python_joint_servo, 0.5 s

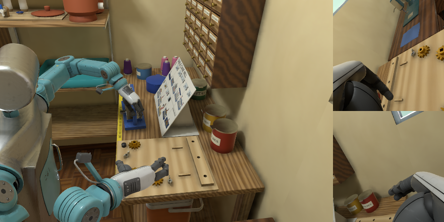R joints 43 35 17 138 75 -90 81, 443 -197 1148, 17 90 -40, 98 -18 2, 96, tips 15 -12 123, 21 106 124, 4 106 125. L joints 101 77 -79 126 89 -52 -7, 480 248 1009, 26 1 -97, -57 81 -15, 17, tips 15 -24 124, 15 -69 125, 6 -44 74. Torso joints 237. Base. Camera 393 -677 1616, 20 82 -54, 98 -22 3
right.servo_j([0.752, 0.615, 0.289, 2.414, 1.313, -1.579, 1.409])
right.gripper.move(0.096)
right.move_thumb(0.015, -0.012, 0.123)
right.move_index(0.021, 0.106, 0.124)
right.move_middle(0.004, 0.106, 0.125)
left.servo_j([1.760, 1.351, -1.384, 2.200, 1.552, -0.912, -0.116])
left.gripper.move(0.017)
left.move_thumb(0.015, -0.024, 0.124)
left.move_index(0.015, -0.069, 0.125)
left.move_middle(0.006, -0.044, 0.074)
torso.move(0.237)
base.move(0.000, 0.000, 0.000)

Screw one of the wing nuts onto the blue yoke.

left.servo_j([1.638, 1.155, -1.448, 2.174, 1.658, -0.950, -0.240])
left.gripper.move(0.018)
left.move_index(0.015, -0.070, 0.125)
left.move_middle(0.006, -0.044, 0.075)
